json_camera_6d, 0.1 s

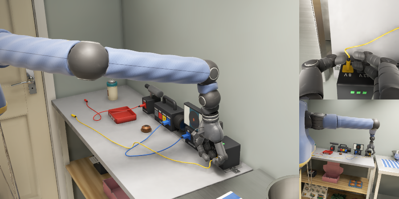R 239 233 1508, 10 91 41, -47 -32 82, 15, tips 0 -19 159, 15 19 160, -15 18 160. Camera 835, -3 -93 -37
{"arm": {"position": [0.239, 0.233, 1.508], "rotation": [-0.877, 0.277, -0.393, -0.470, -0.318, 0.824], "gripper": 0.015, "thumb": [0.000, -0.019, 0.159], "index": [0.015, 0.019, 0.160], "middle": [-0.015, 0.018, 0.160]}}

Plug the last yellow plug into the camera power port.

{"arm": {"position": [0.235, 0.225, 1.502], "rotation": [-0.877, 0.277, -0.392, -0.469, -0.318, 0.824], "gripper": 0.018, "thumb": [0.000, -0.022, 0.159], "index": [0.015, 0.021, 0.160], "middle": [-0.015, 0.021, 0.160]}}
